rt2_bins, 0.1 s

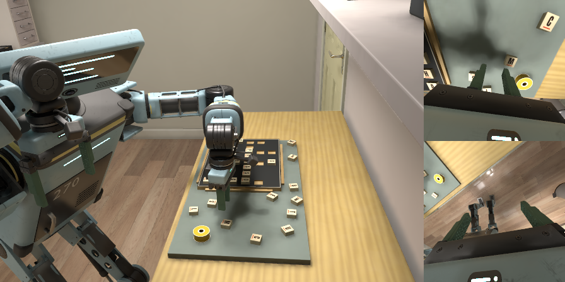R 367 -227 1135, 0 0 -100, 0 -100 0, 110. L 495 160 873, 0 -1 -100, 18 -98 1, 36. Base. Camera 929 -628 1505, -45 78 -44, 88 47 -7

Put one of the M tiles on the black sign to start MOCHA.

0 128 128 128 128 128 128 0 133 120 126 127 129 124 172 128 128 128
